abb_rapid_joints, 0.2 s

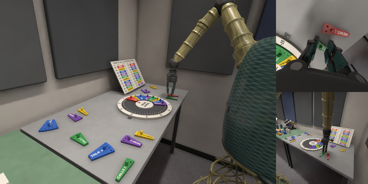R joints 159 34 -17 126 -49 -31 87, 520 -478 51, 0 0 -100, -95 -30 0, 28. Torso joints 560. Camera 353 644 417, 36 -87 -33, -92 -40 5
MoveAbsJ [159.0,33.5,-17.1,126.2,-48.6,-31.1,86.9], vmax, fine, tool0;
g_MoveTo 27.7;
Set_torso [559.8];

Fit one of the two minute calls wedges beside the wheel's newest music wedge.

MoveAbsJ [157.1,33.0,-17.0,126.7,-48.9,-28.7,87.8], vmax, fine, tool0;
